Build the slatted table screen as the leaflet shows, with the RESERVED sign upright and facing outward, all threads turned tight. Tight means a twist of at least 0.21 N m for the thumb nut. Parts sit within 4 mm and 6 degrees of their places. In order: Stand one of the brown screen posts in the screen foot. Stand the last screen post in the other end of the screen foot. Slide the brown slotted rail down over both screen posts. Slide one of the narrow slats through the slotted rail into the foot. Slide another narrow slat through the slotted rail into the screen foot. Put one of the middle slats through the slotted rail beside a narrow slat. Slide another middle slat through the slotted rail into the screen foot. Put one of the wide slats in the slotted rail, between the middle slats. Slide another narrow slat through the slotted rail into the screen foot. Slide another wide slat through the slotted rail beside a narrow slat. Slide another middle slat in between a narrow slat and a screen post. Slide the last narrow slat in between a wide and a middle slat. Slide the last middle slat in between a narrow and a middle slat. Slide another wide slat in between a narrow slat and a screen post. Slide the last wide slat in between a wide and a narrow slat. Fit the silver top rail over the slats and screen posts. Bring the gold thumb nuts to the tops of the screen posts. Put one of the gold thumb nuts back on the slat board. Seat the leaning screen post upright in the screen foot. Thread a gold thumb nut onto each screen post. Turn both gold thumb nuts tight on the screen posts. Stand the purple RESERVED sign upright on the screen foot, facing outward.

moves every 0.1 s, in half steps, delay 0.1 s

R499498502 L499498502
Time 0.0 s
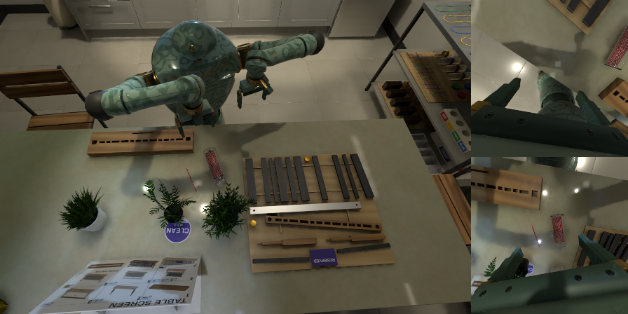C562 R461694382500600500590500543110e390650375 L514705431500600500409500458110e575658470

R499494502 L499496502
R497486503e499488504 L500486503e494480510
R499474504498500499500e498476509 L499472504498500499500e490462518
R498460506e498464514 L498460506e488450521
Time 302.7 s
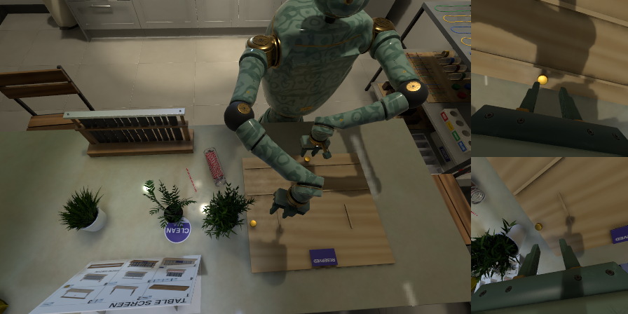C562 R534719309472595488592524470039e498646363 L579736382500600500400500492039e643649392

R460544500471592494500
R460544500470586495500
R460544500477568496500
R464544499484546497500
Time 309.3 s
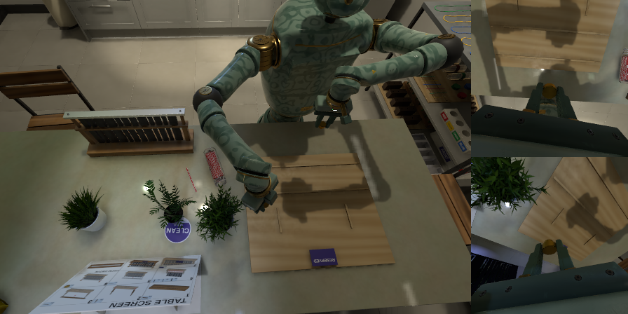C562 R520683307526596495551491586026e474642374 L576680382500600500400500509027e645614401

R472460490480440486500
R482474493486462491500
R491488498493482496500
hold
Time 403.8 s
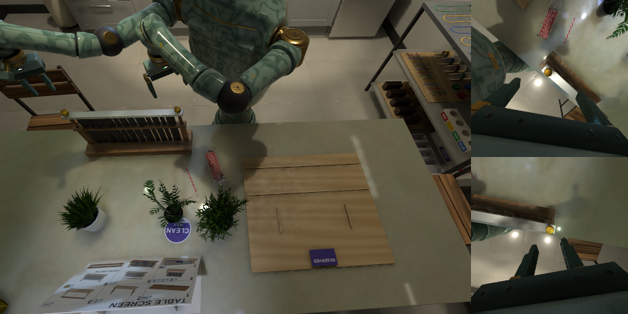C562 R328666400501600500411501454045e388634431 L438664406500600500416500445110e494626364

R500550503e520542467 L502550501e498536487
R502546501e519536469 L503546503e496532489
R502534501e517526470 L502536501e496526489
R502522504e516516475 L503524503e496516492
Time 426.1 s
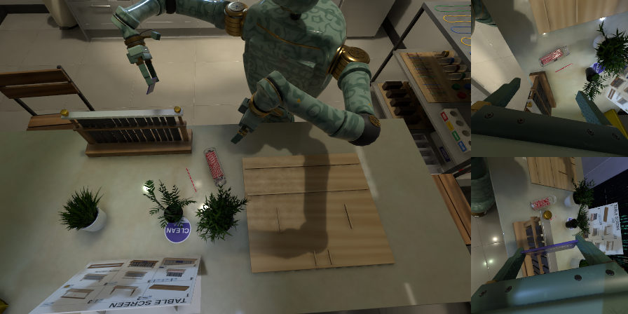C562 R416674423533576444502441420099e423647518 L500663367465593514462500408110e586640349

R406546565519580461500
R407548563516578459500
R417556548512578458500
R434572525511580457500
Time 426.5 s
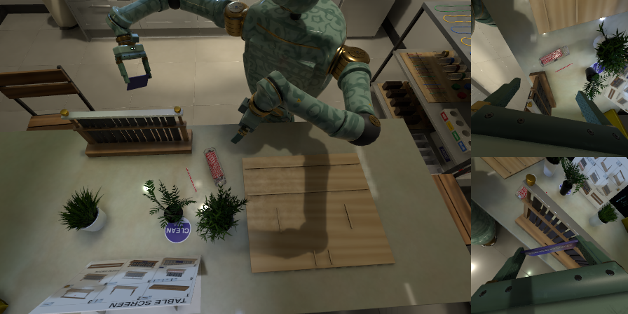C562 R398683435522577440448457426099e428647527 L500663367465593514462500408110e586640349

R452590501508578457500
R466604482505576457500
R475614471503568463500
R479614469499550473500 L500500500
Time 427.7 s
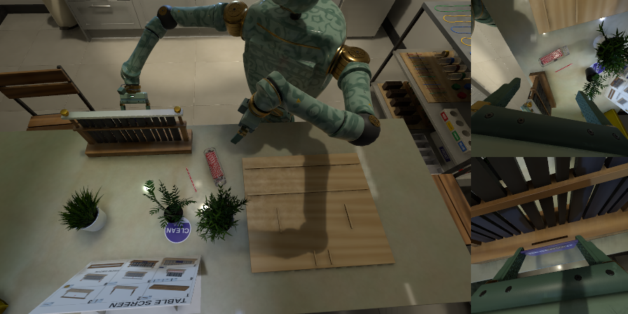C562 R382734422504575433400500494099e421659509 L500663367465593514462500408110e586640349

hold
hold
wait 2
R501500496
R502500488501500496500
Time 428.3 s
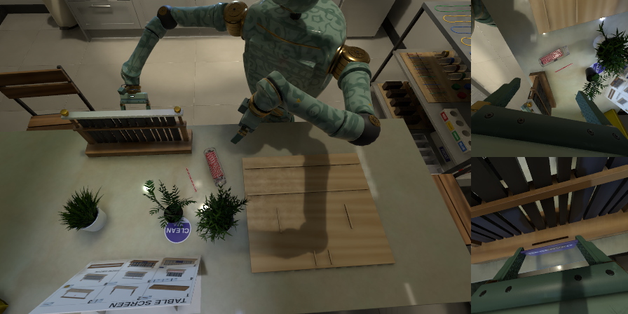C562 R383734421504574433400500494099e421659508 L500663367465593514462500408110e586640349

R505502478501498493500
R509504471501498490500
R509506471501498490500
R505504475501500493500
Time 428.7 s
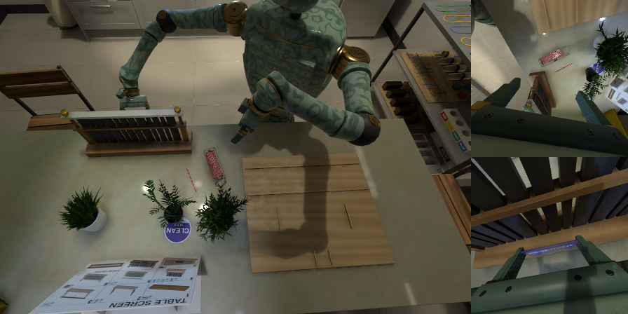C562 R384735416509574434400506493099e421661504 L500663367465593514462500408110e586640349

R504506485500500497500
R502508494
R501508498
R500504497
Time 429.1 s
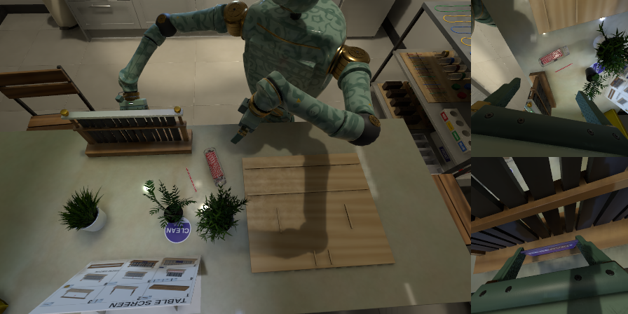C562 R385737414511574434401508493099e420663500 L500663367465593514462500408110e586640349

R500502497
R500500500501500498500e501510498
R502502501
R502504501
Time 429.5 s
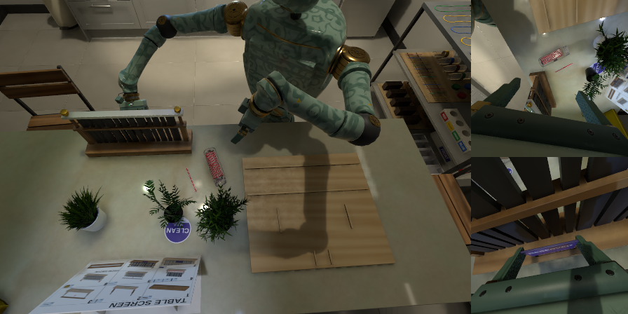C562 R385737413512575434401509493099e420664499 L500663367465593514462500408110e586640349

R502502501
hold
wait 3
R499498502
R497498500
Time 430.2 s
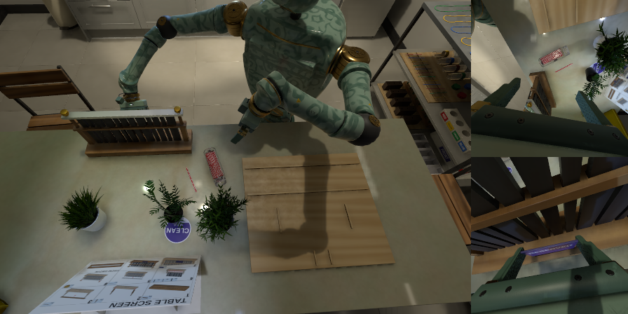C562 R385738413512575434401509493099e421665499 L500663367465593514462500408110e586640349

R496500499
R494500500499500502500
R494500500
R497500500499500504500
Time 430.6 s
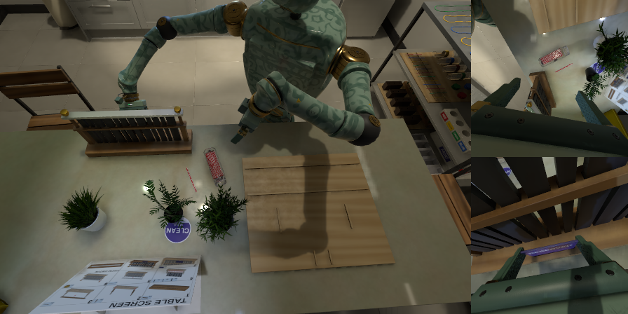C562 R383738413511574434401509493099e421665499 L500663367465593514462500408110e586640349

R503500500499500507500
R504500501499500510500
R504504501501500508500
R503506503499500507500
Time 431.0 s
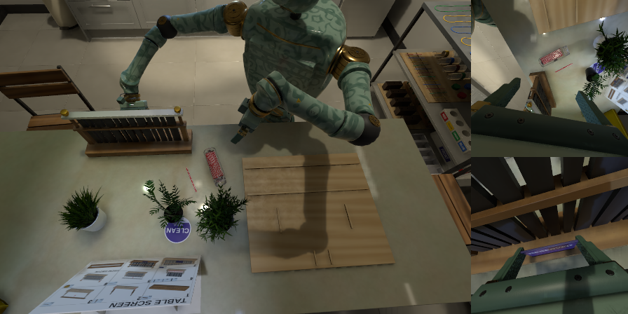C562 R384739413507575434400503493099e421665500 L500663367465593514462500408110e586640349

R504512501499500504500
R502516501
R502520501
R502518501
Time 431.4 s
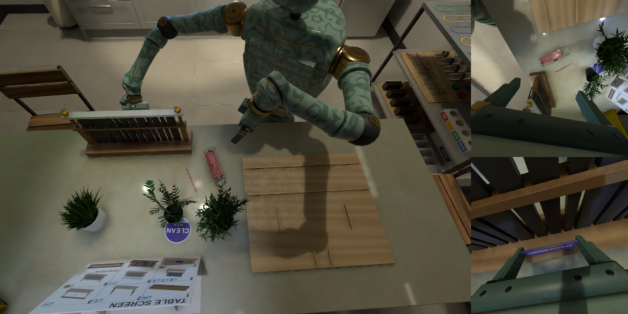C562 R384742413506575434400501493099e421666500 L500663367465593514462500408110e586640349

R501512498
R500506500
hold
R502500501
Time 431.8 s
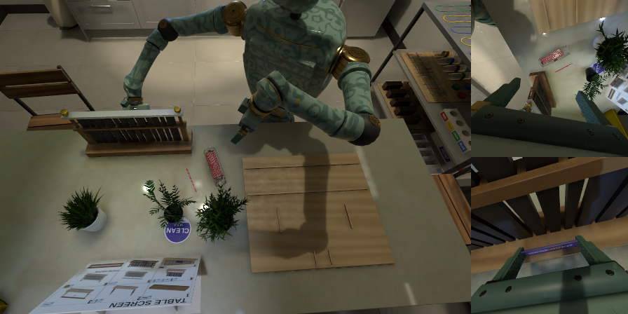C562 R384744413506574433400501493099e421668499 L500663367465593514462500408110e586640349

hold
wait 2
R502502501
hold
R502504501502500501511
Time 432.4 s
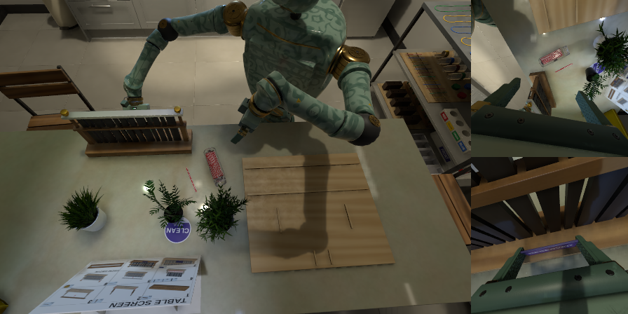C562 R384744413506574433400501493099e421668499 L500663367465593514462500408110e586640349

hold
hold
hold
hold
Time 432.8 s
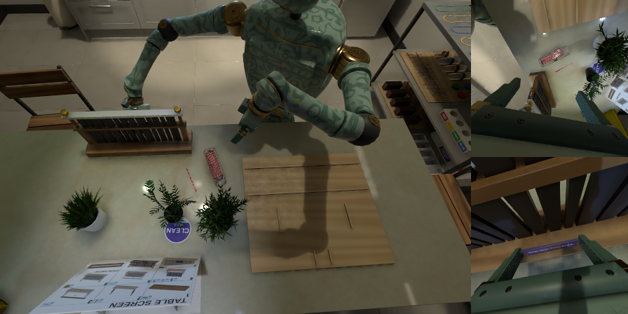C562 R384745413505575434400501493110e421668499 L500663367465593514462500408110e586640349

R500498500
hold
R500492506
R500484513
R498472524497500500500
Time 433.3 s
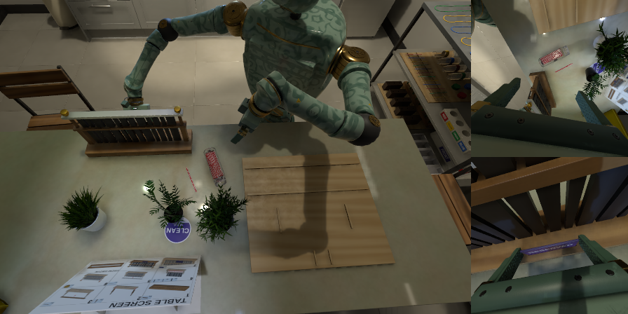C562 R384744414505575434400501493110e421667500 L500663367465593514462500408110e586640349

R498460533492500501500
R500446540479500498500
R500440540466498497500e515496565
R497448531467498498500e517506554
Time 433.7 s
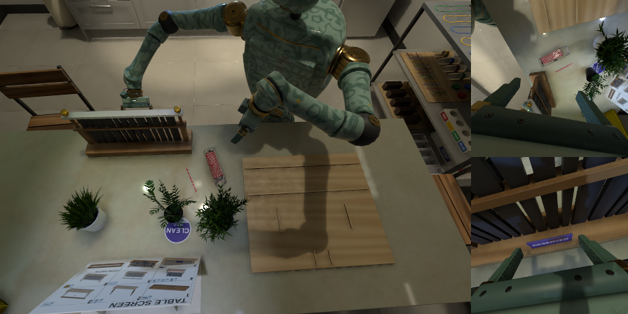C562 R384736420505570428400500493110e422663509 L500663367465593514462500408110e586640349

R499460520474500499500e516516540
R501468511479500498500e518528531
R501472514479498498500e522536529
R500472518477498499500e522540527
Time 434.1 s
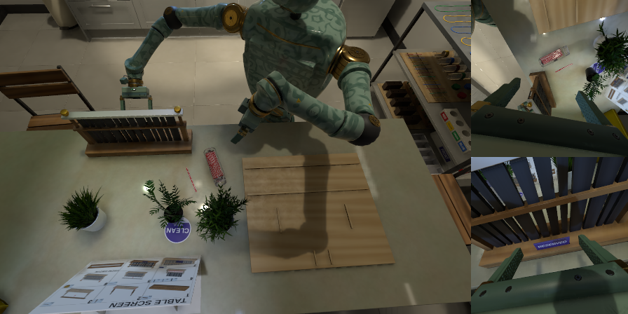C562 R384727424506554416400500493110e426666518 L500663367465593514462500408110e586640349

R499466520474500499500e528546529
R499454526467500496500e538560529
R498446533461500496500e545572525
R498438540453500497500e554586514
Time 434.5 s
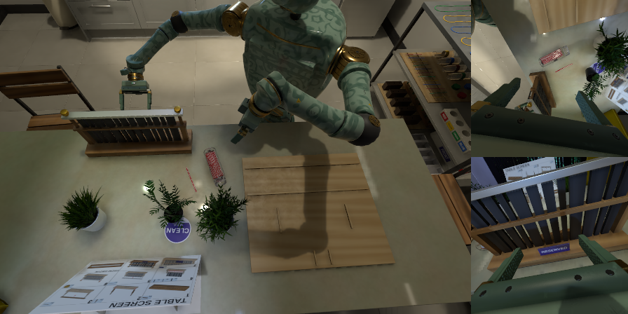C562 R383719429507537407400500492110e432676524 L500663367465593514462500408110e586640349

R498428546447500494500e558596497
R498432546450500494500e552588481
R499448538460500498500e540570471
R502466523473500498500e525546471
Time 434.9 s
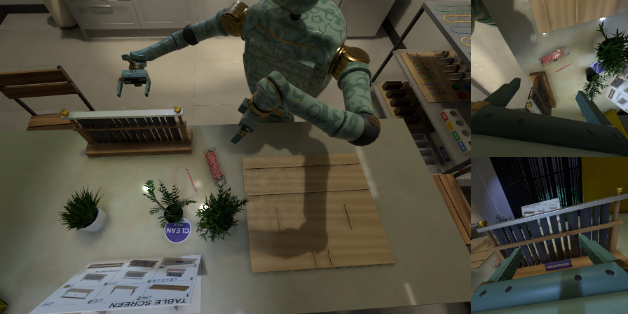C562 R383705438507504400400500493110e442693525 L500663367465593514462500408110e586640349

R502484510486500498500e512526479
Re505512488
hold
hold
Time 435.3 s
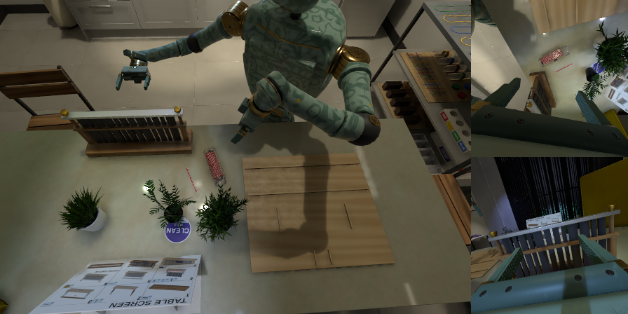C562 R383701441506492401400500494110e446699521 L500663367465593514462500408110e586640349

hold
hold
hold
hold
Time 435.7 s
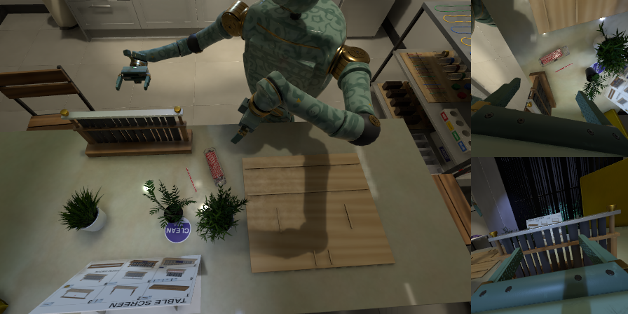C562 R383701441507491401400500493110e446700521 L500663367465593514462500408110e586640349

hold
hold
hold
hold
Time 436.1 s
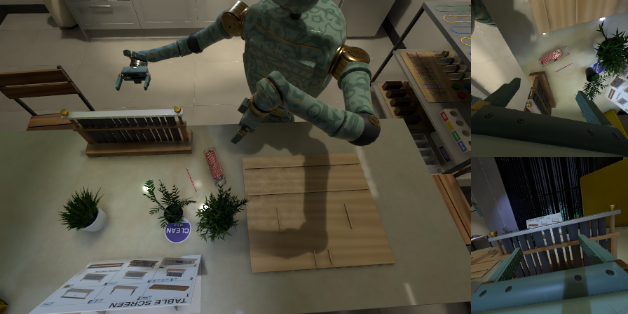C562 R383701441507491401400500493110e446700521 L500663367465593514462500408110e586640349

done
